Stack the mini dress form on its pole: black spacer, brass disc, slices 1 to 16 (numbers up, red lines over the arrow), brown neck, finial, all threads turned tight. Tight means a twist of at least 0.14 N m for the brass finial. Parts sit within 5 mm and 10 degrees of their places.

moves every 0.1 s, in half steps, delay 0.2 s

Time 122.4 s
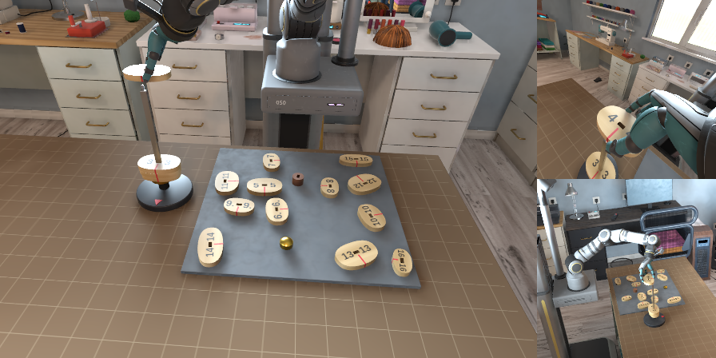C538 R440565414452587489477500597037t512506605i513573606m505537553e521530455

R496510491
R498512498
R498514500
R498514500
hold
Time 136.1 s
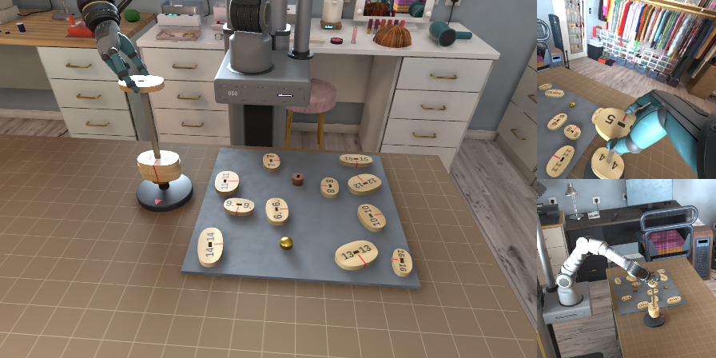C538 R437568410550586497495500400032t513509605i513570605m505538553e468511489

hold
R500504500
R500510500
R500516500
R500518500
R498518500
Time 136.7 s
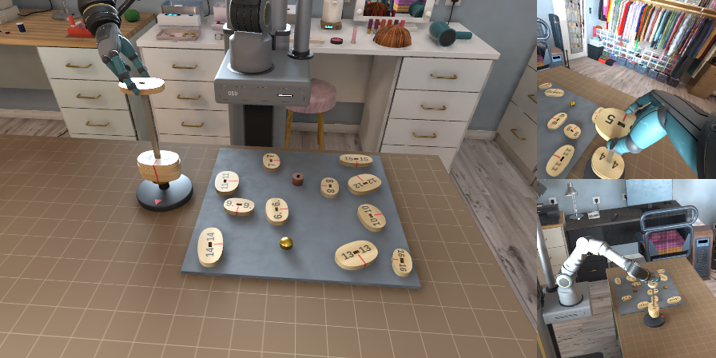C538 R437570410550586497495500400032t513509605i513570605m505538553e468512489

R498518500
R498524500
R500534500
R500550500
R500570498
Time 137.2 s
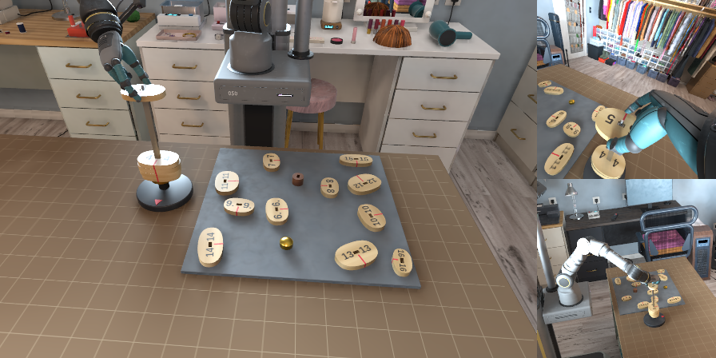C538 R437574410550586497495500400032t513509605i513570605m505538553e468512488

R500600498
R500626500
R500642500
R500640500
R498614500
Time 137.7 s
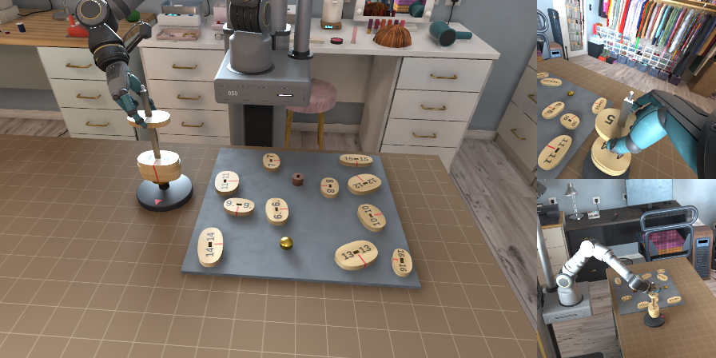C538 R437592410551586497495500400033t513508605i513569605m505538553e465518483

R500580500
R500550500
R500532500
R500518500
hold
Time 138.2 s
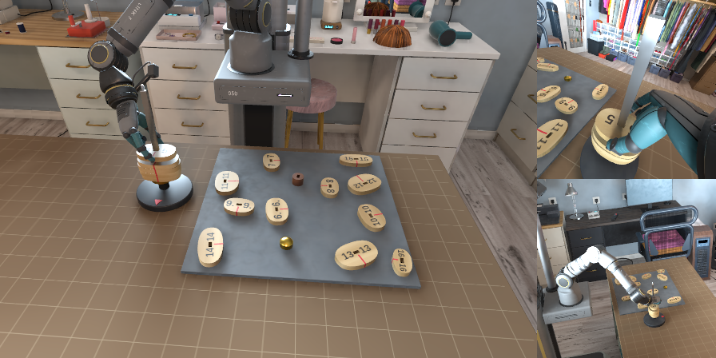C538 R437608410550586497495500400033t513508605i513569605m505538553e462524479

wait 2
R500498500t500509499i500492499
R500494500t500499500i500499500
R500476500i500501500
R500452500t500499500i500501500
R498416500t500499500i500502500
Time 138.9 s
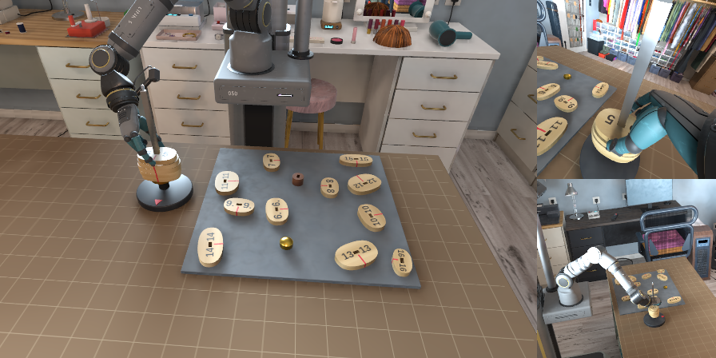C538 R437609410550586497495500400035t513506605i513571605m505538553e462524478

R498386500t500498500i500503500
R496362501t500491500i500509500m500499503
R496348501t500487500i500513500m500499506
R496344501t500486498i500514498m500499506
R500344500m500500505
